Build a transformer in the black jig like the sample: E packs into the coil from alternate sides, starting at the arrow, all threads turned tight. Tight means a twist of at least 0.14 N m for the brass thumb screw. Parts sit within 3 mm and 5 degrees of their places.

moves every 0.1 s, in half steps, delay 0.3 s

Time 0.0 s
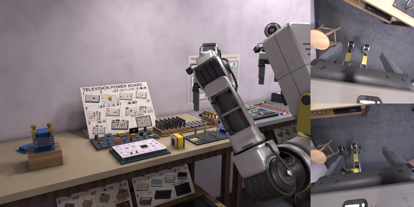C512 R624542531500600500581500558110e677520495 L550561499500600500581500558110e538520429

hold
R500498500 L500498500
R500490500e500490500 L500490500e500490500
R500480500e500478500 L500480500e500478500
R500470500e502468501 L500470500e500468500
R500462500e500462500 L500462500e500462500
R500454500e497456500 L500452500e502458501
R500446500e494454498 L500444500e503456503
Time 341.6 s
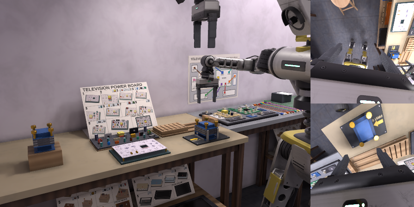C512 R569576593499600500403499474080e640529605 L538502459500600500482500598110e596461419

hold
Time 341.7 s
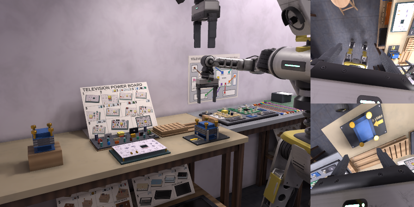C512 R569576593499600500403499474080e640529605 L538502459500600500482500598110e596461419

done
